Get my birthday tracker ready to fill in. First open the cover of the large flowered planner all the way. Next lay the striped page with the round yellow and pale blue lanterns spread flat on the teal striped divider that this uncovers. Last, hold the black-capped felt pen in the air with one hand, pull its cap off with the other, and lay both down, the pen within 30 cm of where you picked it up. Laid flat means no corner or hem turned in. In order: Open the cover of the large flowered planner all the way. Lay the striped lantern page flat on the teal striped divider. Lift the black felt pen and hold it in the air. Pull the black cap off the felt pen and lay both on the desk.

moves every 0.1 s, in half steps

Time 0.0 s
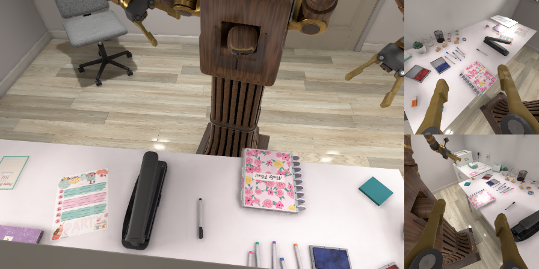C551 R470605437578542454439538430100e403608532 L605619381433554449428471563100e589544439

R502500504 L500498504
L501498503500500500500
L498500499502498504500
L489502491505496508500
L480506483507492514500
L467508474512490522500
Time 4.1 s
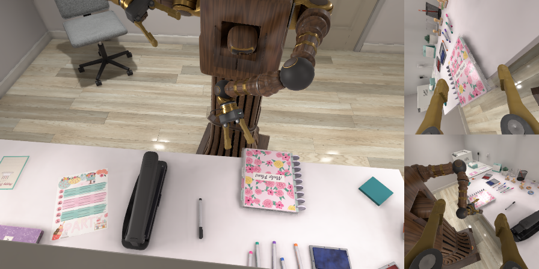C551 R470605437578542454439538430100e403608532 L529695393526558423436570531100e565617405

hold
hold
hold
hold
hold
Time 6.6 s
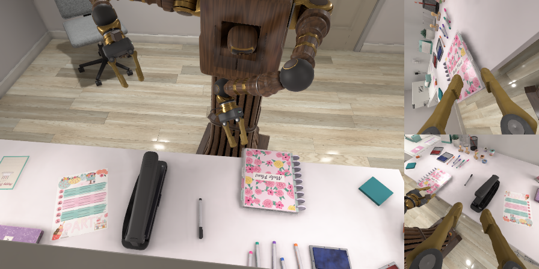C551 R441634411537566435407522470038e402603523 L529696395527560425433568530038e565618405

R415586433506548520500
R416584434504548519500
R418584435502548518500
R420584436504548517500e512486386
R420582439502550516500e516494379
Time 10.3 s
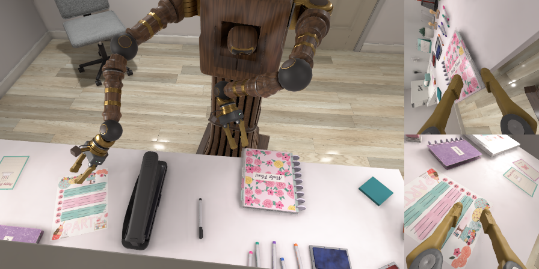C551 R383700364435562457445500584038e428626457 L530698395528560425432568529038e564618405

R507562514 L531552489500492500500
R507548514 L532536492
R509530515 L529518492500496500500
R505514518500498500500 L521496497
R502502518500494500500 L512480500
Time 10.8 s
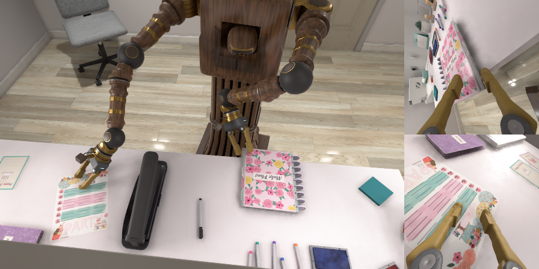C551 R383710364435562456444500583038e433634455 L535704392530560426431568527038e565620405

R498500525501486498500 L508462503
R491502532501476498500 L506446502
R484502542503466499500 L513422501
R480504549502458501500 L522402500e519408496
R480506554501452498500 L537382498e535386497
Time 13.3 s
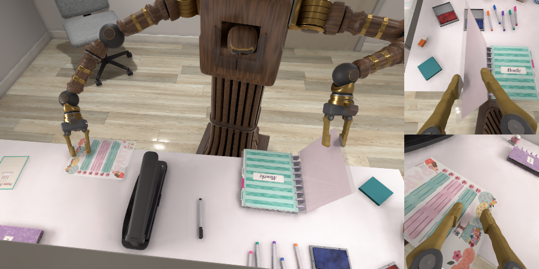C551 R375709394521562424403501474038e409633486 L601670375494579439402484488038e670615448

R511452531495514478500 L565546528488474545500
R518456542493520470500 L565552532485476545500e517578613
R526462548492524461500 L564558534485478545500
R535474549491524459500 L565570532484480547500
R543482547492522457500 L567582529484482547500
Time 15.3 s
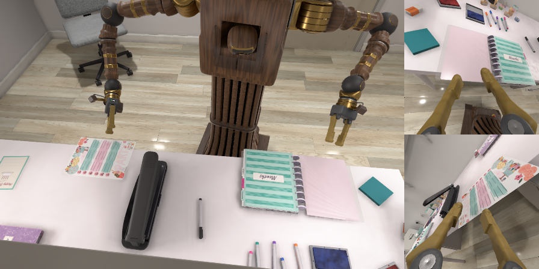C551 R400704421508521403459590516038e403630522 L614691393468562428412452497038e672633496

R508522510494532461500e508540481 L434470476484546480500
R505522510496532462500 L435472475485548483500
R503524509496534462500 L437472476485548483500
R501524506495534463500 L437472476485546483500
R501526506496532466500 L439474477485544483500
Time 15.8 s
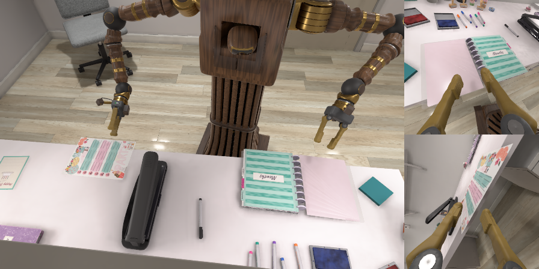C551 R400708422493519402485597519038e404634521 L602686388455560434411463527038e676626480

R500522504495528471500 L446476480488538485500
R500518504496522476500 L458480484490530489500
R501510503498514484500 L474486493494520494500
hold
R501500503 L499496502498504499500
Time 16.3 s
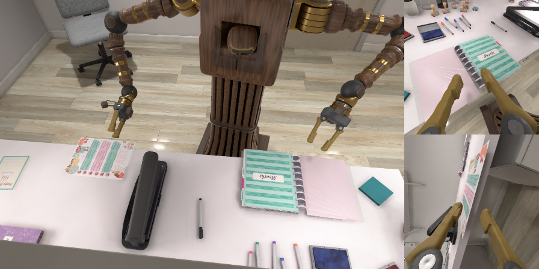C551 R400711422482519403503598518038e405638520 L594683384447560439416472546038e675621469

hold
hold
hold
R499500487500502500500
R496502469 L502496504
R493502452500504500500
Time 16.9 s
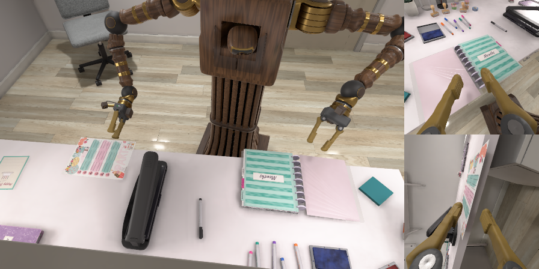C551 R400712421481519404503598518038e405638519 L594683384447559439416473546038e675621468

R493502445
R492502447502504501500
R494502453
R496502466500504500500
hold
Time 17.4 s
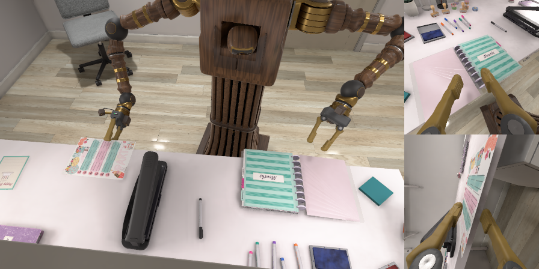C551 R399712411480519404504598519038e406641512 L594683384447559439416473546038e675621469

hold
R502498501
hold
hold
R501498503500500500462
hold
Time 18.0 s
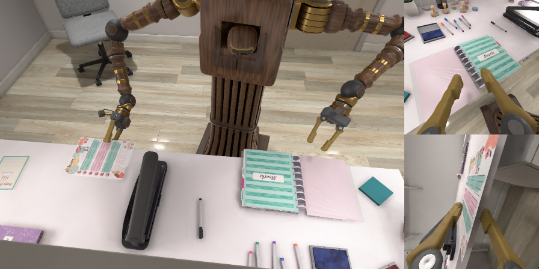C551 R398713409479519404504598518038e406642511 L594683384447559439416473546038e675621469

hold
hold
hold
hold
hold
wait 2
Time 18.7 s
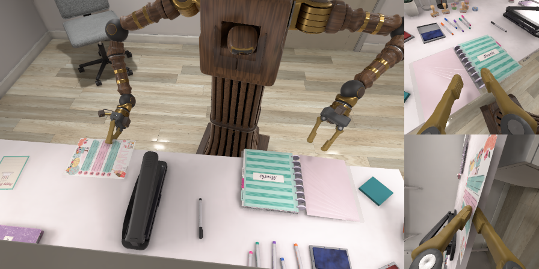C551 R398713409479519404504598519001e406642511 L594683384447559439416473546038e675621469

hold
R502494504 L502498504500500500494
R503472502
R502444501
R502410494500498500500
R503384485497498501500
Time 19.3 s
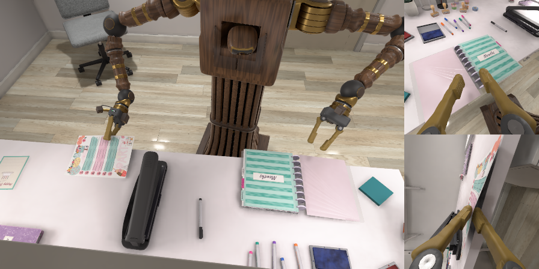C551 R398706409478519404504598519001e405638514 L594683384447560439416473546032e675621468

R505368470496496500500
R509360456493494500500
R511360443492492502500
R512364434489490502500
R512368427489490502500e498490463
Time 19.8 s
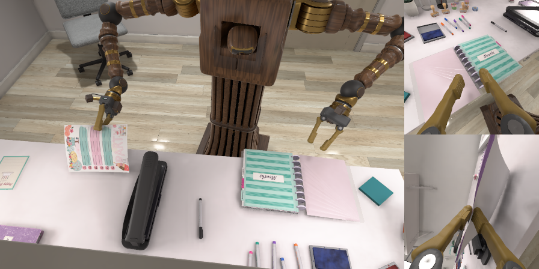C551 R400678399482515403503599514001e402628518 L594683384447559439416473546032e675621468

R513368425489490502500e499494454 L503498502
R516368424489490502500
R523370424489488502500
R543378426490484501500
R567392429492478502500
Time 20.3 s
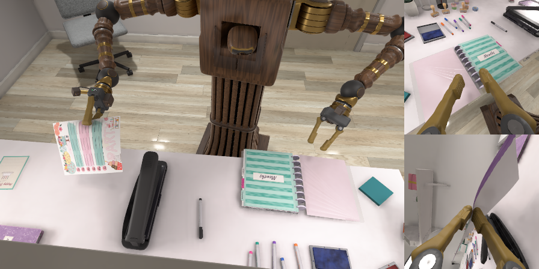C551 R404654383490508401501600508001e402624513 L594683384447560439416473546032e675621468

R597416442494470501500
R624442452497464501500
R642468465500460500500
R652484472502460501500e512516429
R657492478503458502500e517524423
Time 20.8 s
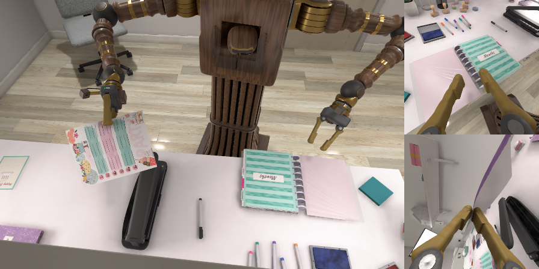C551 R429645374514507401499600507001e402622504 L594683384447560439416473546032e675621468

R658496481503458502500
R658498483503456502500
R659500486502454501500
R659502486502454501500
R658506488502454501500
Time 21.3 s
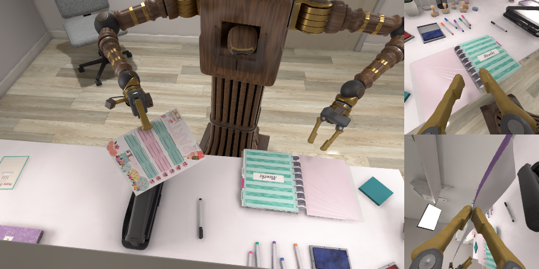C551 R459646370543509410496600508001e405626493 L594683384447560439416473546032e675621468

R657508490503456502500
R657512492503456502500
R656514494502456501500
R657518497502454501500
R653522499502454501500
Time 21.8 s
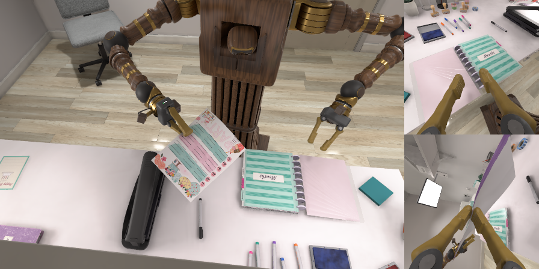C551 R486649368565511425493599508001e414636479 L594683384448560439416473546032e675621469

R652526501502454501500e594574411
R653530503502454501500
R652534505500452500500
R649538509499452502500
R647542512499452502500
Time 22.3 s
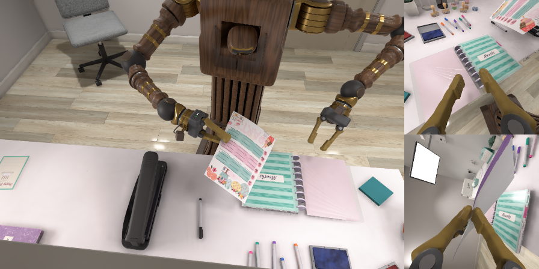C551 R515656368586512450490599507001e430648464 L594683384448560439416473546032e675621468

R641552515499454502500
R628566519501456503500 L501498503
R595588519501466506500 L486504496498506496500
R557606518502474511500 L467512485495514490500
R519622515502486516500 L442520472489524484500
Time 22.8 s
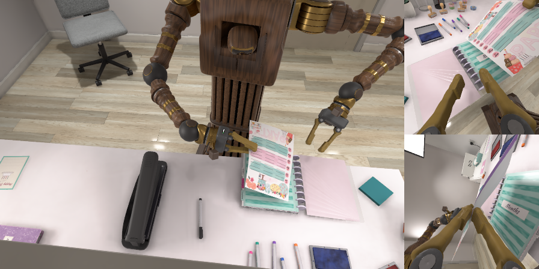C551 R539672371596515476485599504001e451656454 L591684382447560440417476550032e675621465

R496626514504494517500 L421528461488530478500
R488622511505498515500 L408534455486536474500
R489610510504500512500 L401538455486536474500
R496592507502500508500 L397548460486534474500
R500572507 L396556469487530480500
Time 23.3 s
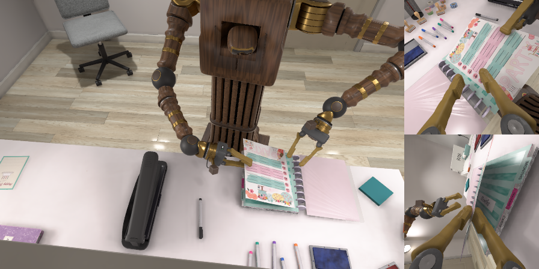C551 R537695372595523479478597505001e459661455 L573692373445564447428495569032e663614435

R503546507 L409558482493522486500
L428554497495512492500
L457538503
hold
hold
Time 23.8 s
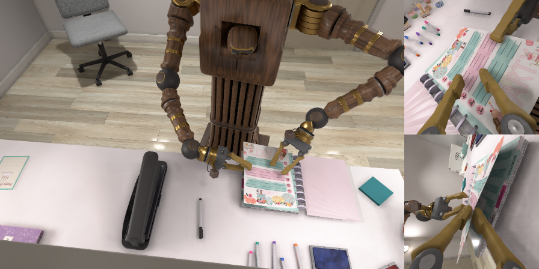C551 R538700372595523479477597505001e462663455 L561700371444565449433500574032e651618421

hold
hold
hold
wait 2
R498496506
hold
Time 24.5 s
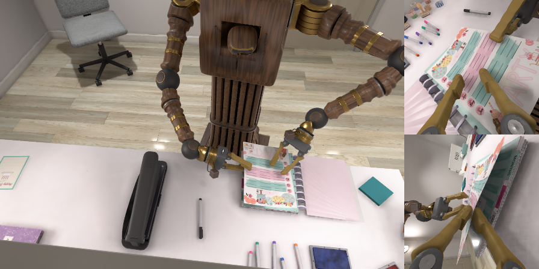C551 R538700372595524479477597505001e462663455 L561701371444566449433500574032e651618421

hold
R498494506
hold
hold
hold
hold
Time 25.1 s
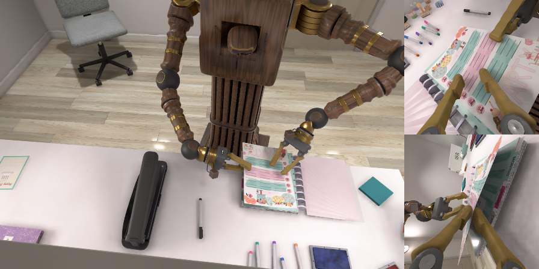C551 R537700372595524479477597505001e463662455 L561701371444566449433500574032e651618421

hold
hold
R500494507499500502531 L501512503
L501522503500502500500
L501530503
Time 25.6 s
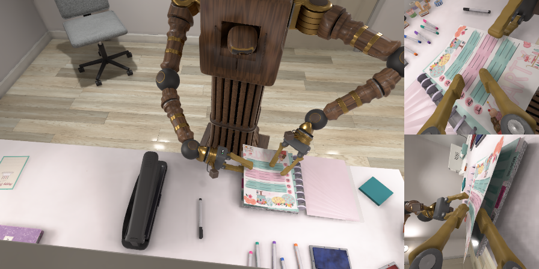C551 R537700372595524479477597505020e462662455 L561702371444566449433500574032e650619420

R497496508 L501526503
R484496511 L502518504
R468494513
R452492515
R448486514
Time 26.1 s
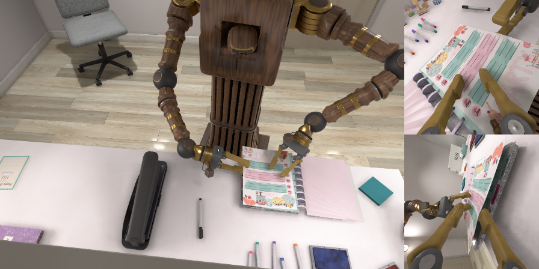C551 R534700372595524479477597505032e460663456 L561705371443565449433500575032e650621420

R447464511500502504500 L506504499500504500500
R450444503497504512500 L508504495500510500500
R456444491492506523500 L507504493500512500500
R462458478487510535500 L507504493501510498500
R467482469484512542500 L507504497501506498500
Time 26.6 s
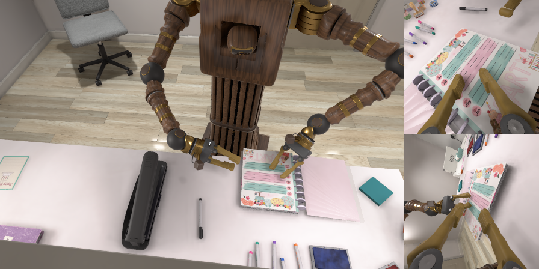C551 R523692371590534474465594502032e448657457 L562705370441565453438500578032e650621421

R470494466482514546500 L506500499
R469502463482514546500 L503484502
R469506463481514545500 L500466500500504500500
R468506460480514546500 L489448495499512502500
R468506460480514546500 L476444489499522502500
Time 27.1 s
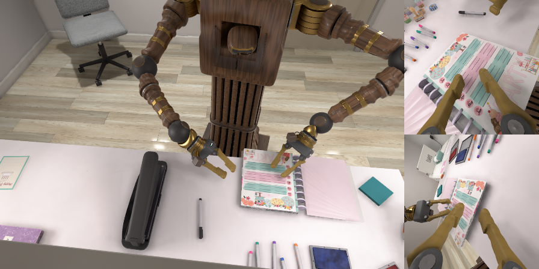C551 R517693363573555460438579495032e443646453 L561700369439565455441500580032e651617420

R467506459480514546500 L467454485496532502500
R467506459480514546500 L461468482496538502500
R464504460478512545500 L457478482496540502500
R464504460478512545500 L457484482498542503500
R461504461478514545500 L457486482498542503500
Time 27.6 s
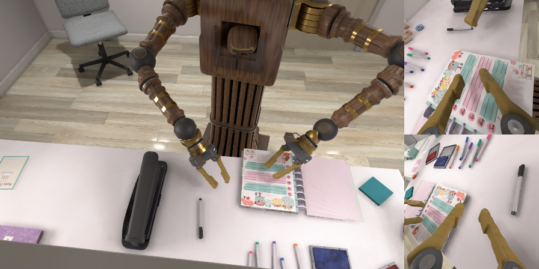C551 R510695353551567446417556491032e444634447 L553695365428563471463501593032e645611416

R461506461478514545500 L457486482497542505500
R460506459478514545500 L459486483495542504500
R458506458476514544500 L458486484495540504500
R456506457475514546500 L459486483495540504500
R453506458475514546500 L459486483498540503500
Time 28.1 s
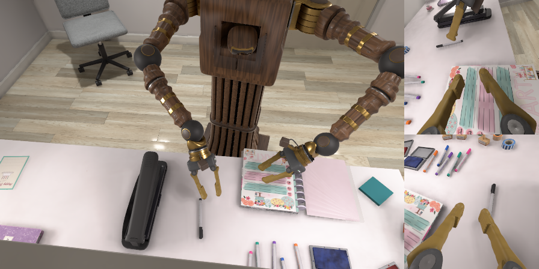C551 R502697343525569432404528493032e450628443 L545692361421560491490503599032e636612410

R455506459475512543500 L460486484498540503500
R457506460476512541500 L464486486498536503500
R462506466479510536500 L469490489496530502500
R470504476484508528500 L477490492496524502500
R480502490490504520500 L487494499
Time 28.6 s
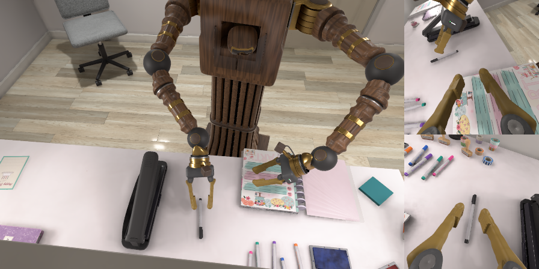C551 R495698334505562422400504497032e458632441 L538691358419559507511504599032e626614405

hold
L498496503500502500500
hold
hold
hold
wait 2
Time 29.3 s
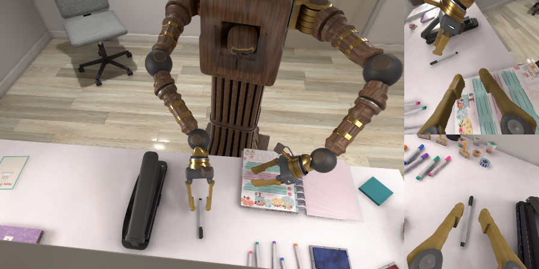C551 R493698333501560420400500498032e459633441 L537690358419559509514504599032e624614404

hold
hold
R501500513
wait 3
R500518514
R499534516500500500500
R500552519
R500558519
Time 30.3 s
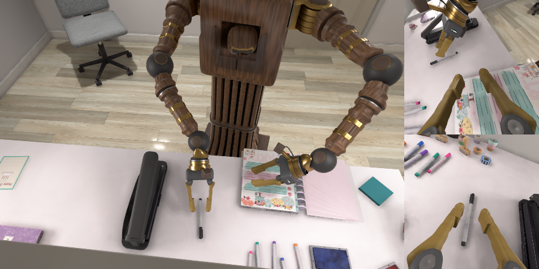C551 R493701333501560420400500498032e461635441 L537690358419559509514504599032e624614404

R500556519
R501546517
R499530516
hold
R499506516
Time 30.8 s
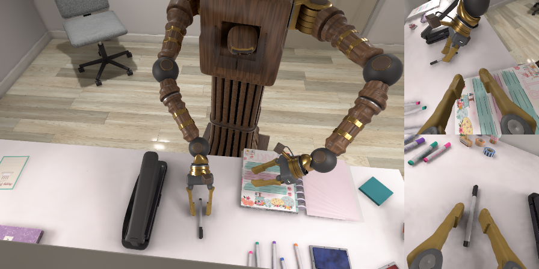C551 R493710334502560420400500498032e464641442 L537690358420559509514504599032e624614404

hold
hold
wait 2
R499504516503500499490
R499504516503500499490
R499504516503500499490
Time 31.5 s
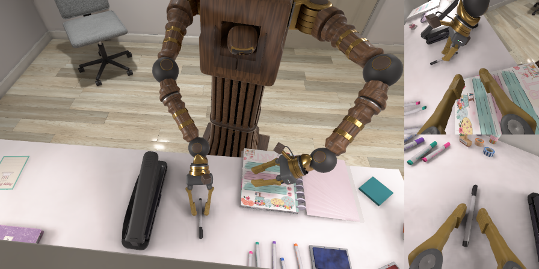C551 R493710334502560420400500498022e464641442 L537690358420559509514504599032e624614404

R504504517503500499486
hold
hold
hold
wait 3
R504478517500498500500 L501498503500502500500
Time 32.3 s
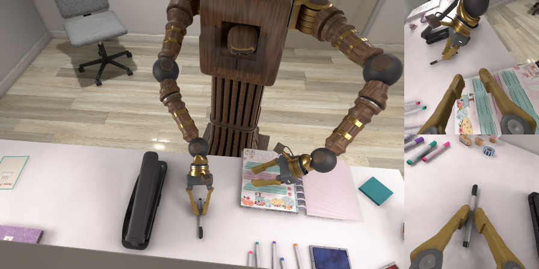C551 R493710334501560420400500498009e464641442 L537690358419559509514504599032e624614404

R506452520500494500500 L499498502501506498500
R511432531500482500500 L497498501501508498500
R520432546500468500500 L496498502499510497500
R527448558502456501500 L496498502499512497500
R531466563501450498500 L495498504500514496500
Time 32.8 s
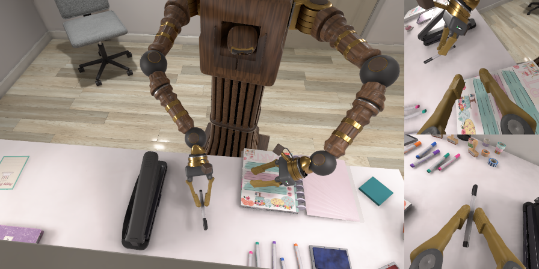C551 R495701337510559420401500488009e453633443 L537690357420559513519504598032e621615403

R531480566501448498500 L494498501500516496500
R531488566501446498500 L493496503500518496500
R533490567501446498500 L493496503500520496500
R533490567500446500500 L493496503502520497500
R530490567500448500500 L493498503502520497500
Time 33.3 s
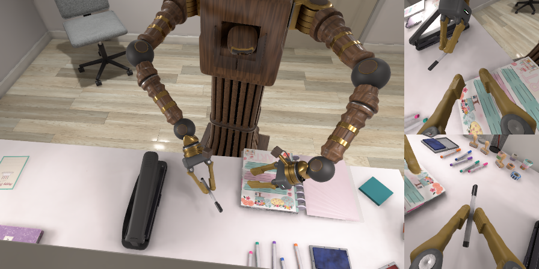C551 R502695348539559429413500451009e444625445 L535690356424561523531502595032e614616401

R529492566500448500500 L493498503502518497500
R530490565501448498500 L493496503500516496500
R530488565501448498500 L495496504500514496500
R529488562500450500500 L497496505500514496500
R527488561500452500500 L497496508499512497500
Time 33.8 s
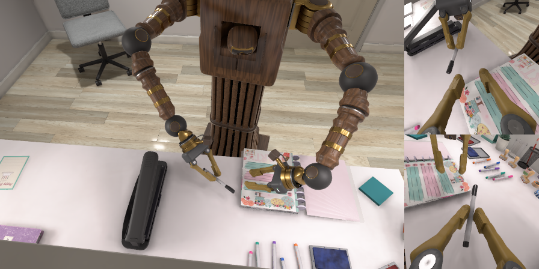C551 R507693360562558447435500424009e444613444 L534690356429562533542500591032e606618400

R524490551500458500500 L499496509499510497500
R519492544502466501500 L499496509501508498500
R514494530502478501500
R507496519
hold
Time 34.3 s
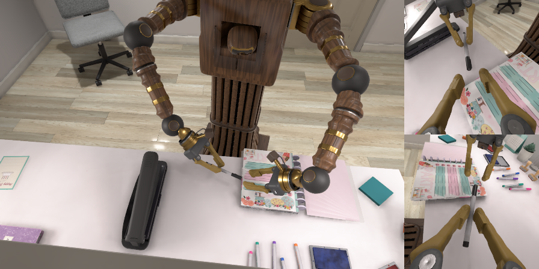C551 R511691367571558461452500412009e447608443 L533690355431563537547499588032e602620399

hold
hold
L488500518498500499500
L473504528498500496500
L454508537496498495500
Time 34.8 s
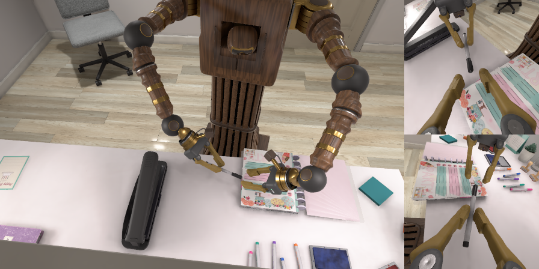C551 R511691367572558462453500412009e447608443 L530691357432564537547499588032e601619399

L446510539495498492500
L446510539
L454508534496498495500
L469504525
hold
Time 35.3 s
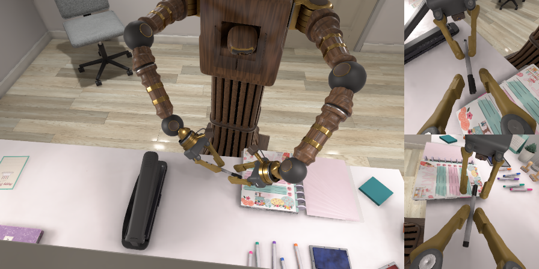C551 R511691367572558462453500412009e447608443 L521693362434567534546500589032e598616399

hold
L500498507
hold
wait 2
L503498507500500500468
hold
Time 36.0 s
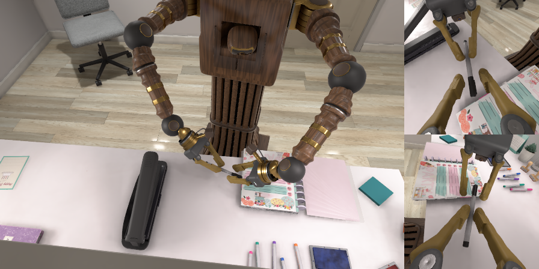C551 R511691367572558462453500412009e447608443 L520693362434567534546500589025e598616399

hold
hold
hold
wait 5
R501500506500500500510
hold
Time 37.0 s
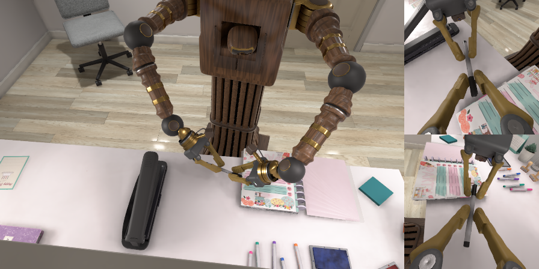C551 R511691367572558462453500412009e447608443 L520693362434566534546500589012e598616399

hold
hold
R500502504
R500508504
R500510504
hold
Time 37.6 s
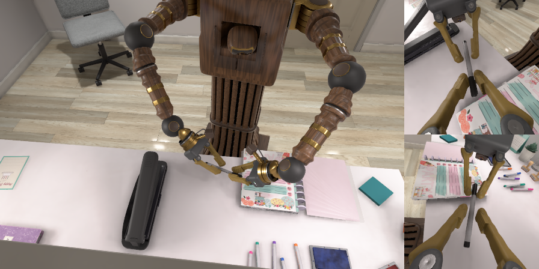C551 R511692367572558462453500412019e448609443 L520693362434566534546500589012e598616399

R501504506
hold
hold
hold
R500500504500500500481
hold
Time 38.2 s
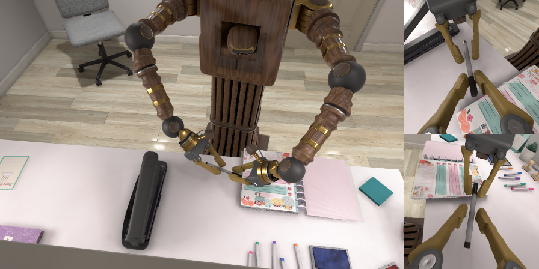C551 R511693367572558462453500412018e448610443 L520693362434566534546500589012e598616399

hold
hold
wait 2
R498498506 L506496506
R495498508 L509496504
R488500511 L517496499
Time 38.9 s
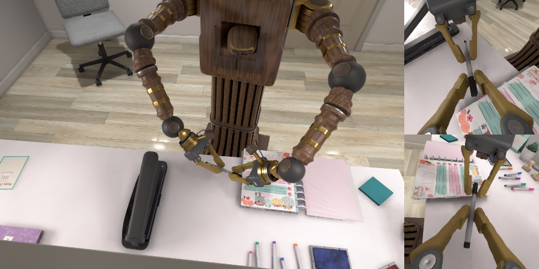C551 R511693367572558462453500412008e448610443 L520693362433566534546500589012e598616399

R479500515 L525496495
R469502518 L533496490
R464500522 L536494488
R466502523 L537494491
R473502520 L530496493
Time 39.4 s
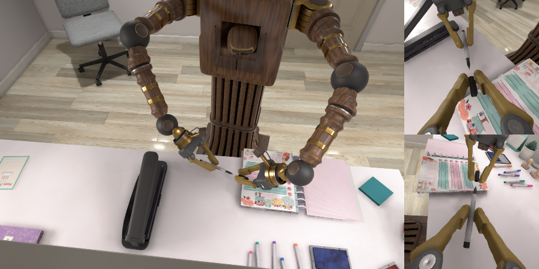C551 R505693370572558462453500412008e444609445 L526692359433566534546500589012e600617399

hold
L509498504
hold
hold
hold
R496510502500508500500 L489510521500500500500
